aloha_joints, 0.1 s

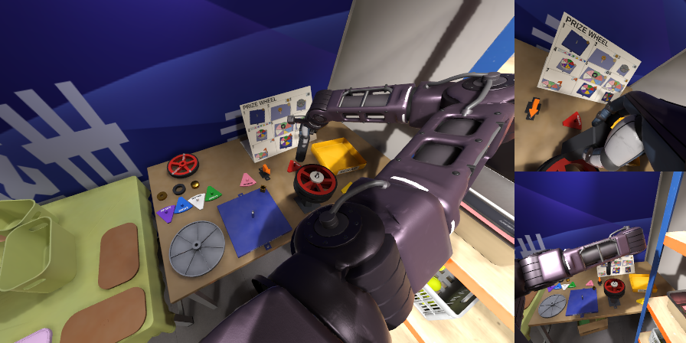R joints 51 107 -73 107 61 -51 71, 324 -551 313, -5 7 -100, 60 -79 -9, 27, tips 13 18 105, 20 58 105, 5 58 105, -8 35 47, -18 35 43. Torso joints 821. Base. Head -48 50. Camera 101 -62 757, 43 -48 -77, -74 -67 0
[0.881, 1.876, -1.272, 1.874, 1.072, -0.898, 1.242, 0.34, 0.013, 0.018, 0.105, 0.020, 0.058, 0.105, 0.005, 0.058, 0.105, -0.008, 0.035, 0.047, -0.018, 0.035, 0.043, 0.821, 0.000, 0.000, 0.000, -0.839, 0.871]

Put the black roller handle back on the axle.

[0.886, 2.048, -1.384, 2.008, 1.037, -0.812, 1.332, 0.15, 0.014, 0.036, 0.100, 0.019, 0.049, 0.103, 0.005, 0.049, 0.102, -0.008, 0.035, 0.047, -0.018, 0.035, 0.043, 0.821, 0.000, 0.000, 0.000, -0.838, 0.871]
